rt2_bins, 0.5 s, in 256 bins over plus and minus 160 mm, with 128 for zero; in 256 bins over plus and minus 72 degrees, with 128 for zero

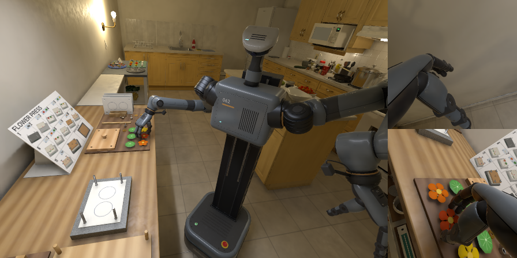R 211 -538 893, 1 -1 -100, 99 -11 1, 48, tips 17 15 124, 27 80 125, 6 80 125, -13 40 61. L 379 443 1116, -1 0 -100, -50 -87 1, 96, tips 17 13 122, 29 -106 123, 6 -107 125, -18 -107 121. Camera 839 223 1548, -72 -45 -53, -57 82 8

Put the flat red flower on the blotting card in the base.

0 136 130 157 128 128 128 167 128 128 128 128 128 128 128 128 128 128 128 128 128 128 128 128 128 128 0 128 128 128 128 128 128 128 128 128 128 128 128
